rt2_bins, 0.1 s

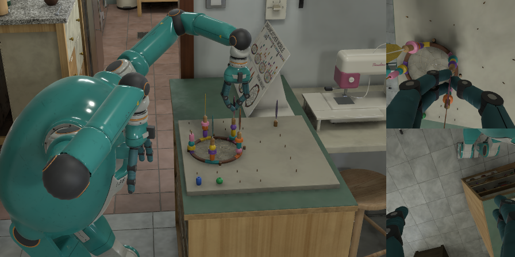R 262 -238 1055, 0 0 -100, 0 100 0, 126, tips 0 -75 146, 12 74 147, -12 74 147. L 449 316 992, -5 -5 -100, 93 35 -6, 0, tips 0 6 145, 12 -6 146, -12 -7 146. Base. Camera 610 -1412 1826, -15 87 -47, 99 17 -1

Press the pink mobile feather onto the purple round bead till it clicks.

0 128 128 128 128 128 128 0 128 128 128 128 128 128 128 128 128 128 128 126 128 128 128 255 128 126 126 128 130 127 128 130 127 128 128 128
